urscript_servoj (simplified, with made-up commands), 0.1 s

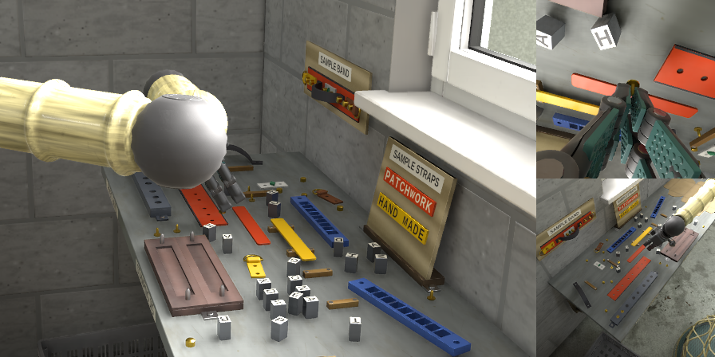R joints 91 53 82 130 -125 -82 89, 663 -172 70, 49 -6 -87, 14 99 1, 4. Torso joints 498. Camera 88 -1552 612, 41 86 -32, 91 -42 4
servoj([1.5848, 0.9258, 1.4253, 2.2775, -2.1770, -1.4326, 1.5585])
rq_move(247)
set_torso([0.498])

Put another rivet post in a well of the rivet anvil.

servoj([1.5899, 0.8204, 1.4423, 2.2812, -2.1568, -1.5022, 1.6428])
rq_move(255)
set_torso([0.497])
